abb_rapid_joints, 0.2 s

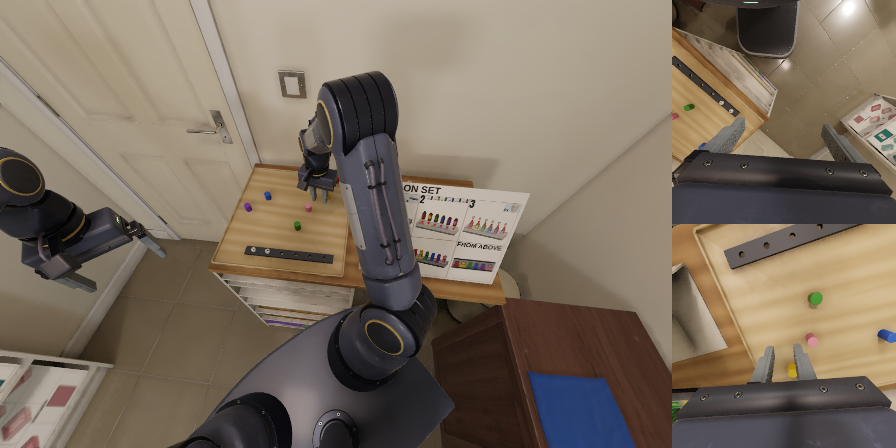R joints -15 39 -36 93 3 49 38, 496 -303 128, 0 0 -100, 80 60 0, 27. L joints -16 13 4 95 -20 80 25, 413 167 324, 0 0 -100, 0 100 0, 110. Torso joints 587. Base. Head -35 55. Camera 32 -42 740, 47 -33 -82, -58 -82 0
T_ROB_R: MoveAbsJ [-14.9,38.7,-35.9,92.7,2.7,49.1,37.8], vmax, fine, tool0;
T_ROB_R: g_MoveTo 26.9;
T_ROB_L: MoveAbsJ [-15.7,12.9,4.0,95.4,-20.1,79.5,24.7], vmax, fine, tool0;
T_ROB_L: g_MoveTo 110.0;
Set_torso [587.2];
Set_base [0.0,0.0,0.0];
Set_head [-35.2,55.1];

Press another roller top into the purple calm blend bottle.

T_ROB_R: MoveAbsJ [-22.1,39.5,-35.8,96.0,2.8,47.7,44.7], vmax, fine, tool0;
